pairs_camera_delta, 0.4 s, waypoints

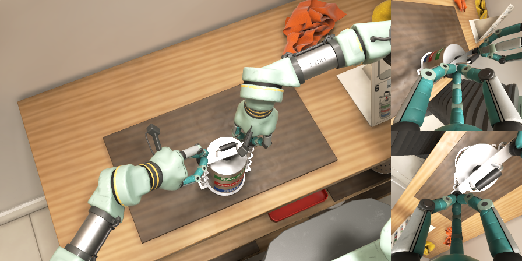R 134 16 1084, 3 43 90, -62 -70 36, 3, tips 0 -10 147, 8 5 146, -8 5 147. L 12 61 1070, 67 -21 71, 44 -66 -61, 3, tips 0 10 147, 8 -5 146, -9 -5 146. Base. Camera 1205, -3 -43 -90

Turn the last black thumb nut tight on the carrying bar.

R: position x=+0 y=+3 z=+8 rotation rx=+1.0 ry=+13.3 rz=+28.3 grip=-1 thumb thumb_x=+0 thumb_y=+0 thumb_z=+0 index index_x=+0 index_y=+0 index_z=+1 middle middle_x=+1 middle_y=+0 middle_z=+0 | L: position x=+1 y=+3 z=+5 rotation rx=-0.5 ry=+0.0 rz=+0.1 grip=+12 thumb thumb_x=+0 thumb_y=+0 thumb_z=+0 index index_x=+3 index_y=-7 index_z=+3 middle middle_x=-5 middle_y=-12 middle_z=+4 | base forward=+0 left=+0 turn_left=+0.0
